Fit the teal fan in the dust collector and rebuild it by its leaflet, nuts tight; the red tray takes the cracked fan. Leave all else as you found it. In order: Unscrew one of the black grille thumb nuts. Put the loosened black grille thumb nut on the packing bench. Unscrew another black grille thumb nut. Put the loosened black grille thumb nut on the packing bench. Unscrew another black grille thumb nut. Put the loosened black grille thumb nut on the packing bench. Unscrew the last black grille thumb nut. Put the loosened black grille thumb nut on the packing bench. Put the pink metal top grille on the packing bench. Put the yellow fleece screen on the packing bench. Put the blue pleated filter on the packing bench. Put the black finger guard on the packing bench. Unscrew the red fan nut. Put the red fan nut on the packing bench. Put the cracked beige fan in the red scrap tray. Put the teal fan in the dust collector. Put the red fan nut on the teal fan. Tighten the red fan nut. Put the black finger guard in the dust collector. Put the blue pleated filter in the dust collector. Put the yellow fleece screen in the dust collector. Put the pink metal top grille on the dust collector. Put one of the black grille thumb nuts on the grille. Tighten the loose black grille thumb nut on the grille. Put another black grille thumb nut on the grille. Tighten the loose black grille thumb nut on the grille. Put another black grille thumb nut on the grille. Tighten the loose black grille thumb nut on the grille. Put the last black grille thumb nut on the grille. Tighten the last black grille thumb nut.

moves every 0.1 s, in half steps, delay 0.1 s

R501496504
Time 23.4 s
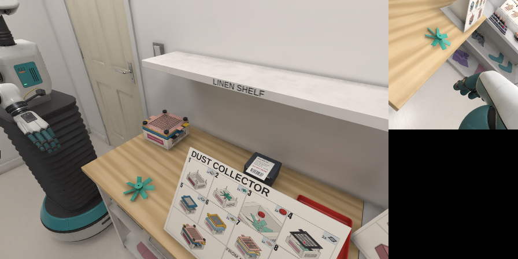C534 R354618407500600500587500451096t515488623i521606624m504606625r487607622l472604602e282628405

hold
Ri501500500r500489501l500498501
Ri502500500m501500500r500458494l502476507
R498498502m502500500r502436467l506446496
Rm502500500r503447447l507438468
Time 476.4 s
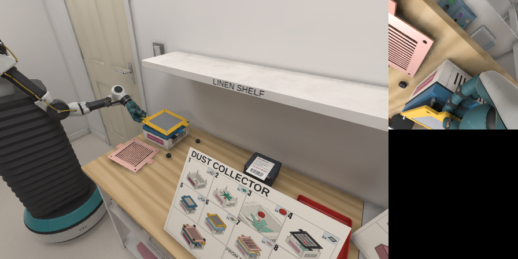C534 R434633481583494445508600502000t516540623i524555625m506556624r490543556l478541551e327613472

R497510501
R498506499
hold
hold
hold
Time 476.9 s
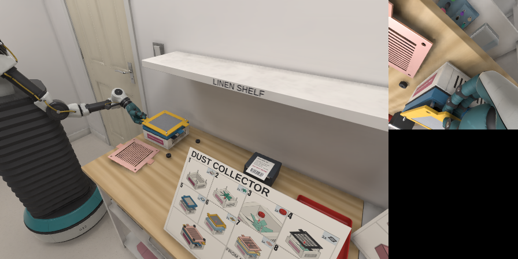C534 R433635481583492445511599501000t516540623i524555625m506556624r490543556l478541551e326614472

Rt503521490i498494497
R497500501502500505500
R497506501508498514500
R497506501509498525500
R497504501511500532500
R497500501511500528500
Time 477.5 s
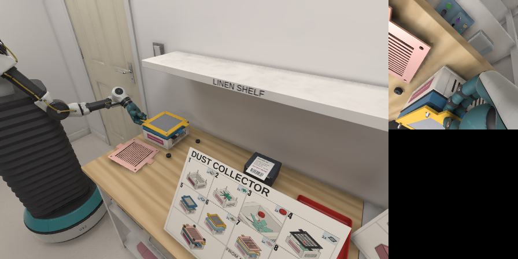C534 R433637481584502446501600505000t515541623i523556624m506556624r490543556l478541551e327613472

hold
R498496499502500505500
R497496501
Rt503518491i499491497
hold
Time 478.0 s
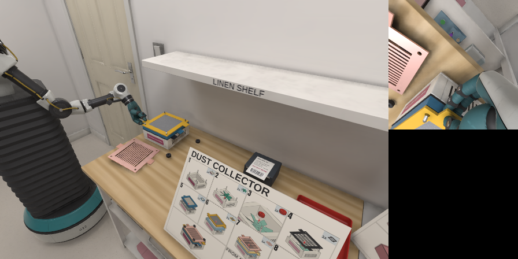C534 R434638482583515447488599510000t516542622i523556624m506557625r490543556l478541551e330611472

Rt503517492i499492497
Rt503516494i499493498m500494498
Rt502511495i499495498m500496498
Rt500504499i500498500m500499500
Rt500499500i500501500m500501500
Rt500498500i500503500m500503500
Rt500498500i500503500
Rm500502500
Rt500499500i500501500
hold
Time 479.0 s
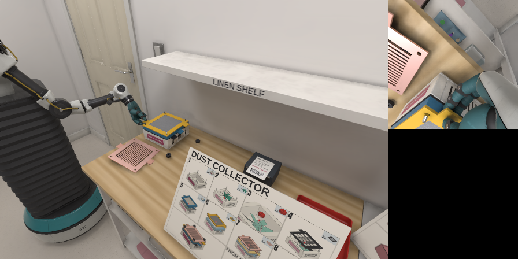C534 R434638482583516447488599510007t516539623i524560625m506560625r490543556l478541551e330611472

R495496502t500498500i500499500r500500501l500500501
R482496508t500496501i500501500m500501500r500498503
R466496517
R449494521499500502500i500501500r500498503l500499502
R438492515500498504500t500497501i500501500m500501500r500498503l501497503
R424496481503494510500r500498503l500499503
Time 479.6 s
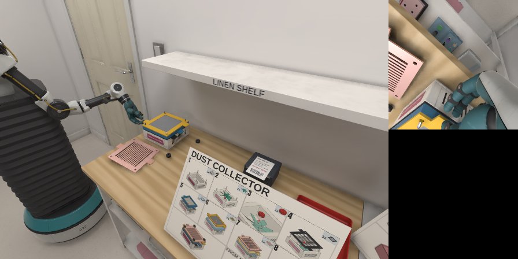C534 R428638484583516447487599510011t516535624i524561625m506561625r490541559l478541553e326613473

R414500445507490516500t500497500i500502500m500501500r500498503
R407508419510486523500t500498500r500500502l500500502
R406518410512482528500t500497500i500502500m501502500r500500502
R416530407513480533500l501500502
R430538410512478535500i500501500r500500502
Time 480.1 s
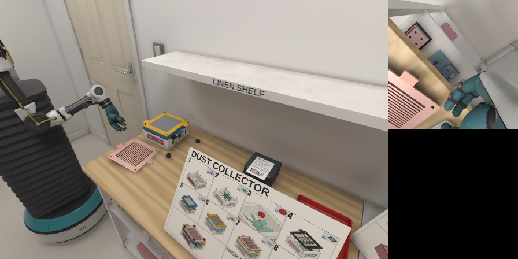C534 R404641469584536459468593515017t515531624i524563625m506563625r490539564l478539557e312619450

R451542421512478535500m500501500l500500502
R470540433512480535500t500499500i500501500r500501501l500500502
R486532443512482530500r500501501
R495522457509486525500
R501510477507492516500
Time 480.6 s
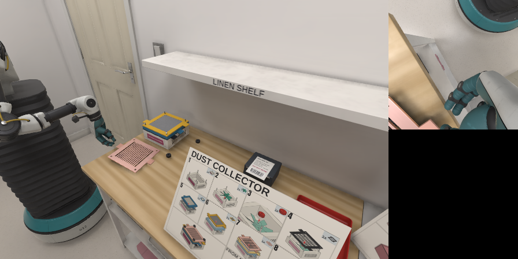C534 R394652452576561479441579515020t515530624i524564625m507564625r490540566l478539559e317599408

hold
hold
hold
hold
hold
hold
